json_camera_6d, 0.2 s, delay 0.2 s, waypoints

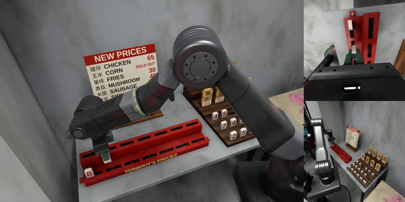R -174 205 744, 6 79 61, -33 -56 76, 11. Base. Camera 685, -5 -79 -61
{"arm": {"position": [-0.174, 0.205, 0.744], "rotation": [-0.942, 0.249, -0.225, -0.330, -0.559, 0.761], "gripper": 0.011}, "base": [0.000, 0.000, 0.000]}

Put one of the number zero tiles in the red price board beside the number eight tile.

{"arm": {"position": [-0.212, 0.242, 0.746], "rotation": [-0.942, 0.242, -0.232, -0.331, -0.561, 0.759], "gripper": 0.000}, "base": [-0.001, 0.000, 0.000]}
